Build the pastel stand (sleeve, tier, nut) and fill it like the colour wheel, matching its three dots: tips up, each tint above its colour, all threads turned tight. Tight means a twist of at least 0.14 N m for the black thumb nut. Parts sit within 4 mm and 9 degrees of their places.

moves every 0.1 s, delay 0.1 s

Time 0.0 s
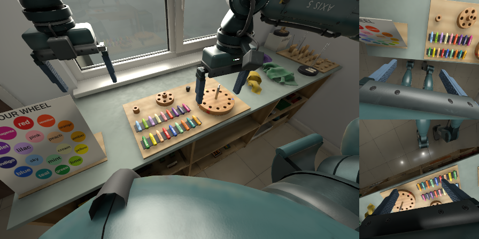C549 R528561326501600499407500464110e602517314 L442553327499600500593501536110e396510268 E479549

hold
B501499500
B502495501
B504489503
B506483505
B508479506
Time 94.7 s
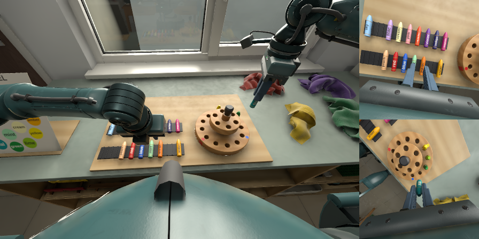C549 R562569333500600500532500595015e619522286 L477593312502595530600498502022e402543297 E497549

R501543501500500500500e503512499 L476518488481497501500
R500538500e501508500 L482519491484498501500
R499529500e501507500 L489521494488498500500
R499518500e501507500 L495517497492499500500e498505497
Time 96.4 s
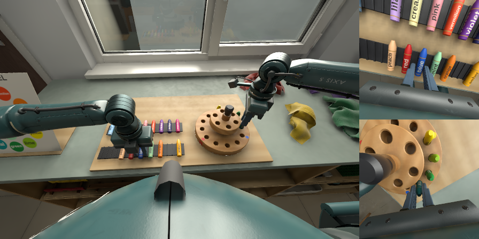C549 R562599333500600500532500595015e620533287 L467612306500600500600500507015e394552289 E497549

R500507500
hold
L500500500500500500494
L500500500500500500504
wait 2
R500502500500500501510 L500490501503501500500
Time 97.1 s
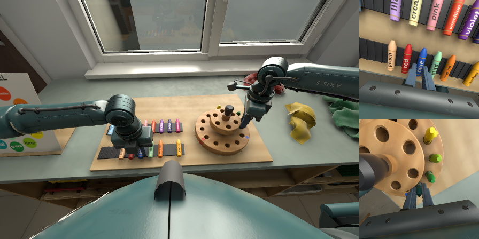C549 R562601333500600500532500595015e620533287 L467612306500600500600500507015e394552289 E497549

R500500500500500501507 L501479503507501500500
R500491500 L508475507512502500500
R500478500499499500500 L516475511516502500500
R500463499 L522478513518503500500
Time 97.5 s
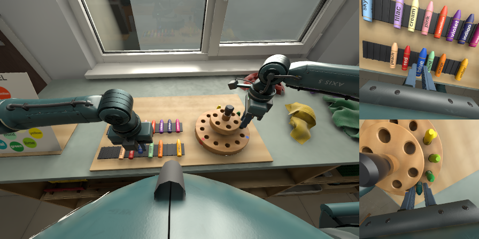C549 R562597333499600499532501595022e620532286 L471602309500599516600499505015e395548291 E497549

R499451499498499500500e499482499 L525481515519503499500
R495446499498499500500e495477502 L526482515519503499500
R488449499496499501508 L526482516519503500500
R475465498491497502500 L526481516520503500500e526490517
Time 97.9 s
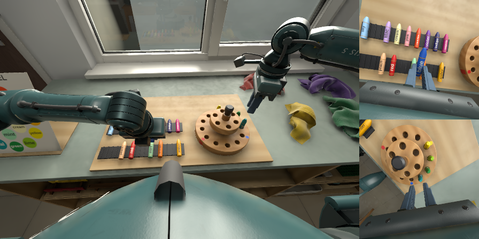C549 R560575333499600496530504595025e619524287 L482593316502590543600498499015e405545299 E497549

R461481498486494503500 L526480516520503499500
R450493497484493503500 L526481515519503499500
R445500496483493504500 L526481515519503499500
R444504496483493504500 L526480514519503499500
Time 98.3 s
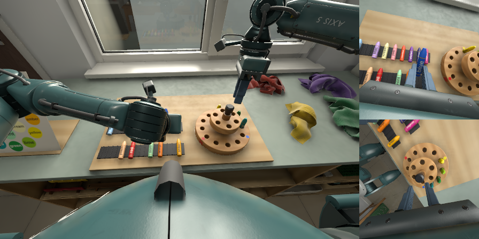C549 R540569332496596474521527594030e603521301 L493584323505574567600498494015e417541305 E497549

R445504497484493504500 L526480514519503500500
R446503498485493504500e451506525 L526481513519503500500
R451502498487494504500 L526482511517503499500
R465501499492497502500 L522489506511502499500
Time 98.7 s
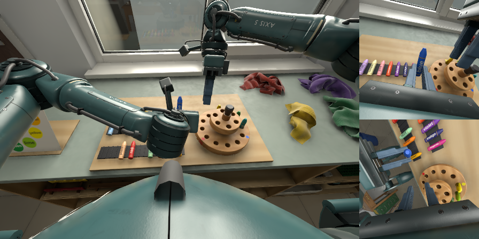C549 R519571330495589454511546588030e586524311 L503578328508555583600500490015e426539308 E497549

R480501501 L517496501
R489500502 L512499499
R492500501 L508500499e510496501
L504501500e504496501
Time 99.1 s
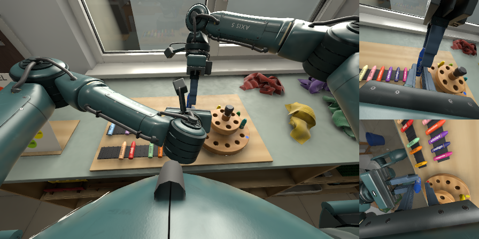C549 R510571331495586450509550586030e575526315 L510576328509550586599500489015e435538309 E497549

R498500500 L502500500e502499500
hold
hold
hold
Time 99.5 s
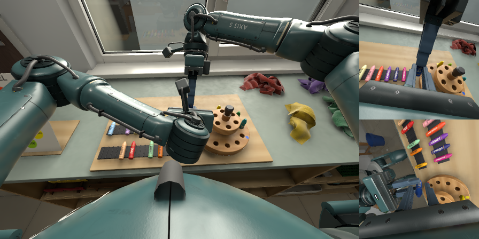C549 R510571331495586450509550586030e574526315 L510576329510550586599500489015e436538309 E497549

hold
R500499501500500500481
hold
hold
hold
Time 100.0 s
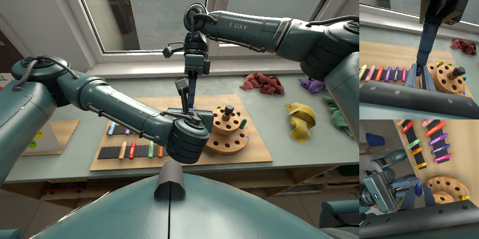C549 R510571331495586450509550586017e574526315 L510576329510550586599500489015e436538309 E497549

R501500500500500500494
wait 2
R500500501
hold
L500500499500500500510
L500500499500500500507
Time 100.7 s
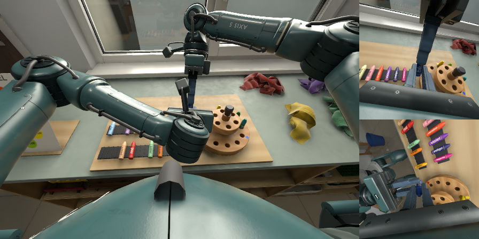C549 R510571331495586450509550586014e574526315 L510576329510550586599500489015e436538309 E497549

hold
hold
L500500499
R500499503 L499497494
R503498505501501500500 L496494490499500500500
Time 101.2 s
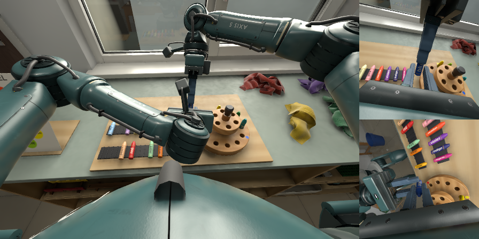C549 R510571331495586450509550586014e574526315 L510576328510550586599500489022e436538309 E497549

R516497501504506498500 L486496492493499500500
R531495495508512496500 L477501496487497501500
R538495493510515495500 L478508500484497501500
R539494492510515495500 L484512504483498500500
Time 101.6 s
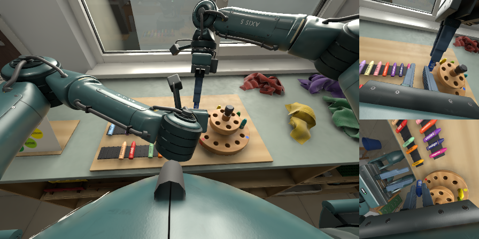C549 R517570331493590456518544588014e582524312 L505575325508558581600499491022e430538309 E497549

R538494493509515494500 L489515507483498500500
R538494493509515494500e538489474 L491516508483497500500e487504496
R539495493510515495500 L492517507483497501500
R539494492510515495500 L492516507483498501500
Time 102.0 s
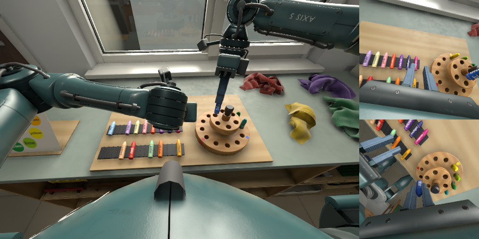C549 R535567328492596474544527586014e605518299 L499582328504579561600498496022e421541306 E497549

R539494493509515494500 L492516508483498500500
R538496493509515494500 L492516508484497500500
R534501494509515495500 L492516507484497500500
R529508495509514495500 L492516507483498500500
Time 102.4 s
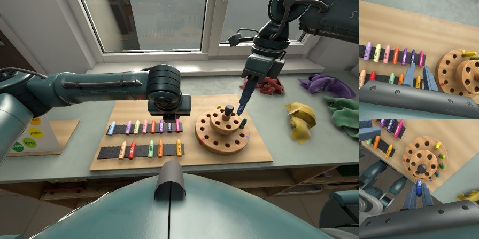C549 R552565325495599490564511576014e618519287 L495589331502592540600498500022e418545305 E497549

R521521497506509496500 L492516507483498500500
R514533498503505498500e510510489 L493516507484498501500
R507540499502503499500 L494518505484498501500
R502541500502502499500 L495519504485497500500
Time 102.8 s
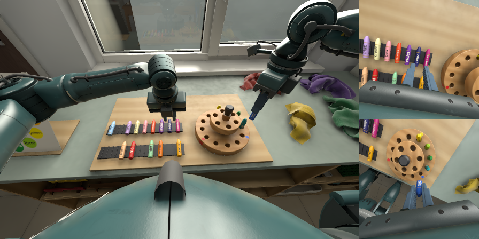C549 R560576323499600498573502568014e623523281 L492596334500599516600499504022e419549305 E497549

R500535500501502499500 L496520502488498500500
R500525500 L498518501492499500500
R500513500 L499511500
hold
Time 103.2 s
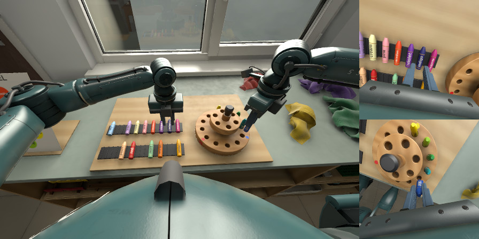C549 R560589323500600499575500566014e623527282 L490604335500600500600500507022e421553304 E497549

hold
hold
hold
R499507500 L502507499
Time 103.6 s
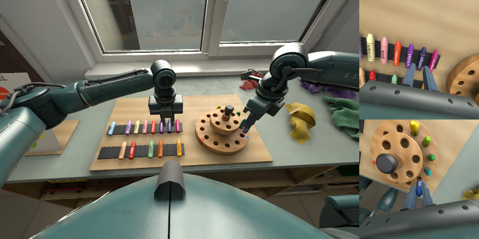C549 R560590323500600500575500566014e623527282 L490604335500600500600500507022e421553304 E497549

R499514500 L503514499500499501500
R499516500 L502516499
R499513500 L500514499
R500512500 L500509500
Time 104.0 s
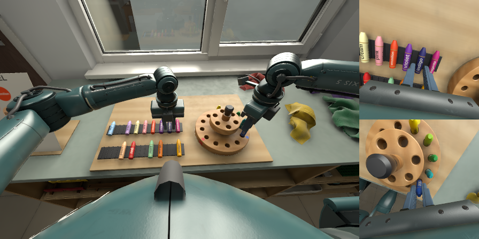C549 R560595323500600499575500566014e623529283 L491610334499600500600501507022e422555304 E497549

R500512500 L500504501500500500489
R500512500 Le500497501
R500512500
R500507500 L500499500500500500494
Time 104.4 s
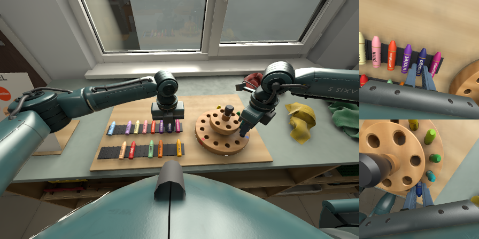C549 R560601323500600499575500566014e622531284 L491611334499600500600501507015e422555304 E497549

hold
R500502500 L500500500
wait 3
R500502500500501500510 L500493500502501500500
R500500500500500500507 L500485501505501500500
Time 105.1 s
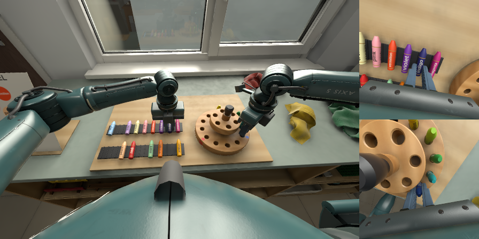C549 R560601324500600500575500566014e622531284 L491611334499600500600501507015e422555304 E497549

R500491500e500494499 L501479501508501499500
R500478500500499501500e502489496 L503477500511501499500
R500463499499498501500 L506478499514502500500
R500452499498497501500 L507483498515503500500
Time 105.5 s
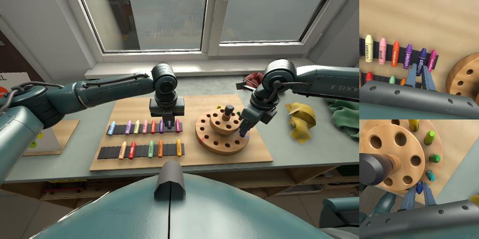C549 R560597323500600500575501567021e623529283 L492603335500599512600499506015e420551304 E497549

R496448501498497501500 L507486498515503500500
R491451502497496501508 L507486497516502500500
R484464502495493502500 L508485497516502500500
R478479503492489504500 L508484497516503499500
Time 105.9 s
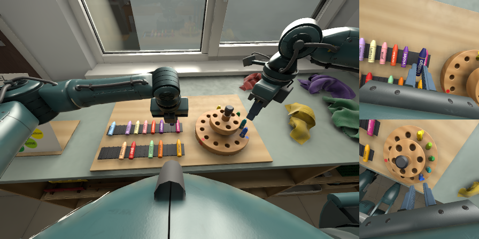C549 R557574324497600496570505571027e620522285 L495596333501593537600498501015e420548305 E497549

R472491504490486505500e479492523 L508485497515503499500
R468498505490484505500e475494526 L508485497515502500500e506491504
R465501505490484505500 L508484497516502500500
R465502505490485505500 L508484497516502500500
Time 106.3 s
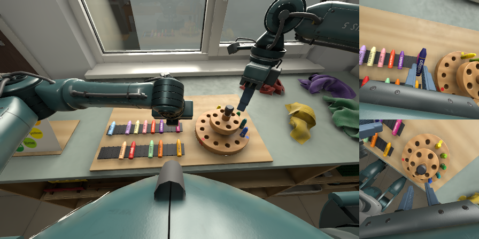C549 R545570326493598481553520582029e609519296 L499588332503582558600498497015e422544306 E497549

R464502506490485506500 L507484496516502500500
R464502506490485506500 L508484496515503499500
R465502506490485506500 L508484496515503499500
R465502506491484506500 L508484496516502500500
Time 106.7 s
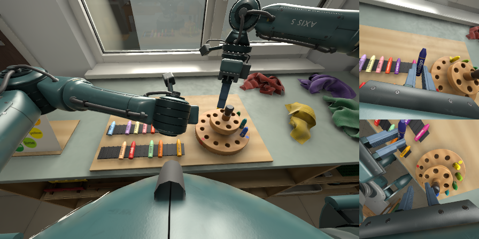C549 R529570328492593464531537588029e594522307 L502581331507566575600498492015e425542307 E497549

R465502505491485505500 L511486496514502500500
R466502505492487504500 L514488496511502500500e518492504
R473501504495492503500 L513493498507501500500
R483500502 L511497499
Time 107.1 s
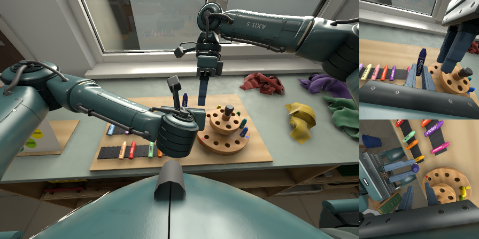C549 R515571330495587451510550586029e578525314 L507576329509551586599500489015e433539309 E497549

R490500501 L508500499
R493500501 L506500499
R495500501
L502500500
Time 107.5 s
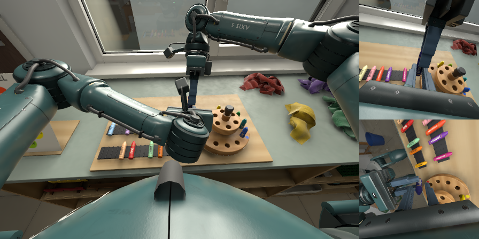C549 R510571331495587450509550586029e575525314 L510575329509550586599500489015e435540309 E497549

hold
R500500500
hold
hold
R500500500500500500481
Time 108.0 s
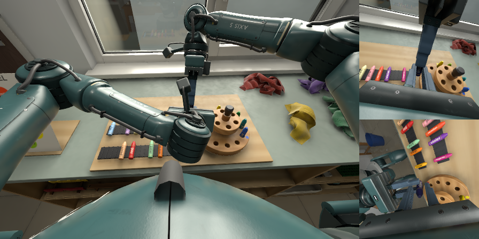C549 R510571331495587450509550586029e574525315 L511576329509550586599500489015e436540309 E497549

R500499501
hold
hold
hold
R500500500500500500494 L500501500500500500510
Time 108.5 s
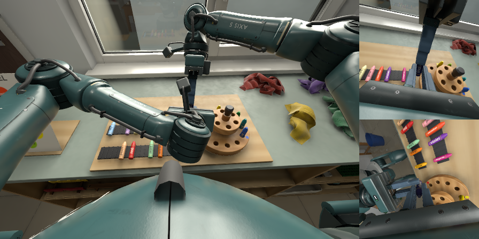C549 R510571331495587450509550586015e574525315 L511575329509550586599500489015e436540309 E497549

R500500500500500500504 L500501500500500500507
L500500500
hold
R500499501 L499498497
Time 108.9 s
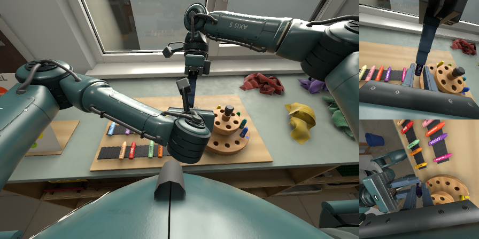C549 R510571331495587450509550586015e574525315 L511576329509550586599500489022e436540309 E497549

R501499505 L499495491
R508500502502502499500 L491495490496499500500
R521503494506506498500 L478500493488498500500
R531505488510510497500e543490485 L472506499483497501500e466501494
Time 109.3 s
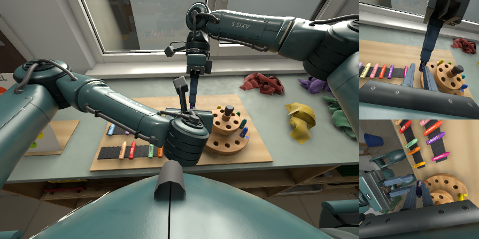C549 R514572331494589454513546588015e579525313 L506574325508557582600499491022e432540309 E497549

R534505487510511496500 L476512503481497501500e468502494
R533504487510510496500 L481516506481497500500
R533505487510510496500 L484519507481497500500
R534505486510510496500 L485519507481497501500
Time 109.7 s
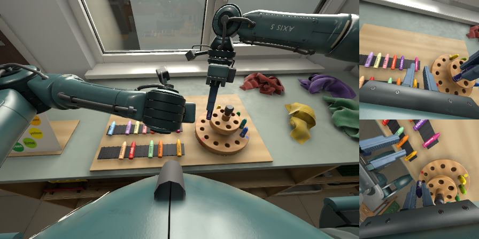C549 R529574325493595470530531590015e598521304 L497581327505577563600498495022e420543306 E497549

R534505487510510495500 L485519508481497501500
R534505487510510495500 L484519508481497500500
R534505487510510496500 L484518507481498500500
R532507488510510496500 L484518507482498500500
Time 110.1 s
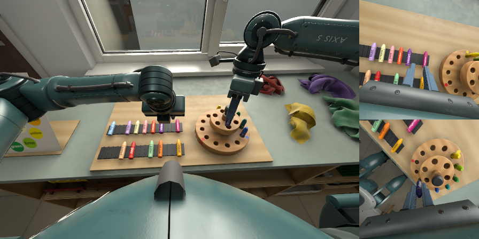C549 R543576319495599486545515588015e613521293 L490589331502592539600498500022e414546303 E497549

R528511490509510496500 L485518507482497500500
R521518493508508496500e516505481 L486518506481497501500
R513525495505506498500e510507488 L487519505481497501500
R507526497503503499500 L490521503484498500500
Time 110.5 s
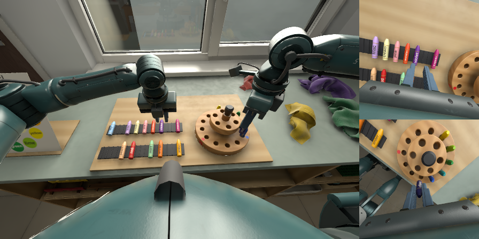C549 R553583316499600498556502583015e621524284 L484597333500599512600499505022e413550302 E497549

R503521499502502499500 L494522502489498500500e501507499
R501513500 L497518501493499500500
hold
hold
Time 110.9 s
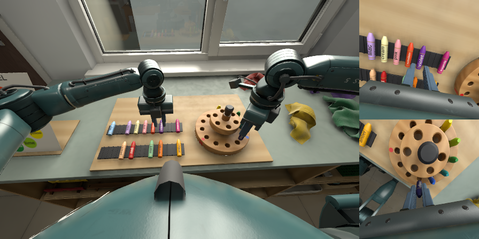C549 R554590316500600500557500582015e621526284 L482604334500600499600500507022e413552302 E497549

hold
hold
L500500500
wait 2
R499508501 L500508500
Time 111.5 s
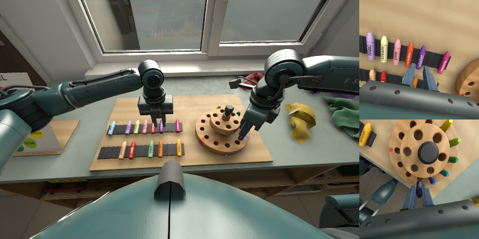C549 R554589316500600500557500582015e621526284 L482604333500600500600500506022e413552302 E497549

R498516501 L500516501500499501500
R499517501 L501518501
R500513500 L501514500
R500511500 L500508499
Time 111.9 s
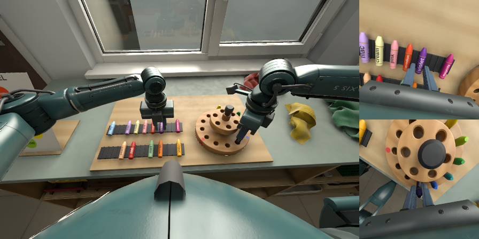C549 R553596316500600500557500582015e621529285 L482610334499600500600501507022e414556301 E497549

R500512500 L500504500500500499489
R500513500
R500512500
R500507500 L499500500500500500494
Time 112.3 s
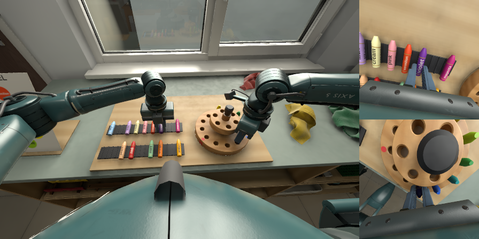C549 R553601316500600500557500582015e620531286 L482611334500600500600500507015e414556301 E497549

hold
hold
R500502500500499500510 L499492500502500501500
R500500500500499500507 L500483501506501501500
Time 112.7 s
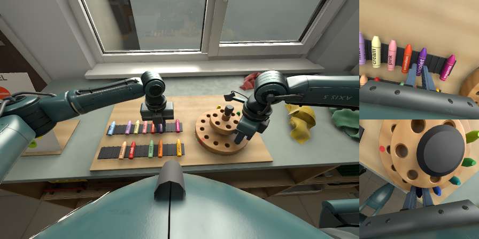C549 R553601316500600500557500582015e621531286 L482610334500600501600500507015e414556301 E497549

R500492500 L504477501510502500500
R500480500 L507476500513502499500
R500464500499499501500e503485494 L510478498516502499500
R499452500498498501500e501481495 L513481498517502500500
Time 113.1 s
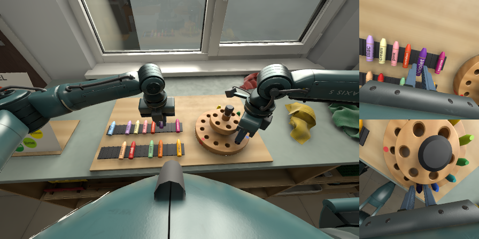C549 R553593316499600499556501583022e621528285 L485600334501598520600498504015e412551301 E497549

R497448501498498501500e496480499 L514483497517503500500
R493451502497497501508 L514484497517503500500
R485463505494494502500 L514484497517503499500
R478478508490491503500 L514484497517503499500
